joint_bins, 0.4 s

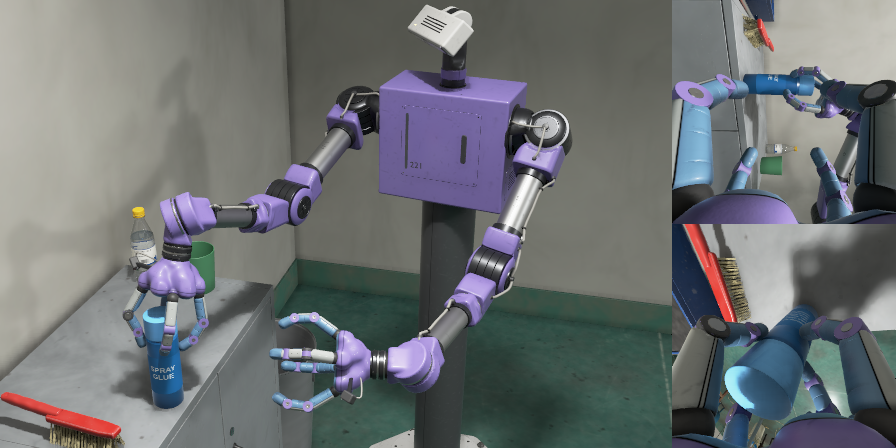R joints 63 6 49 39 -111 -98, 861 -335 150, 36 -3 -93, -59 76 -25, 62, tips 0 -42 178, 41 0 178, 0 40 177, -41 1 177. L joints 39 -9 52 -119 76 -65, 785 -91 126, 34 -94 0, 67 24 71, 130, tips 0 75 179, 74 0 179, 0 -74 179, -74 0 179. Camera 1932 601 1089, -81 -40 -44, -44 90 -2

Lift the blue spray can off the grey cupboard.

134 120 146 143 94 144 61 128 128 128 128 128 128 128 128 128 128 128 128 128 128 128 128 128 128 170 128 128 128 128 128 128 128 128 128 128 128 128
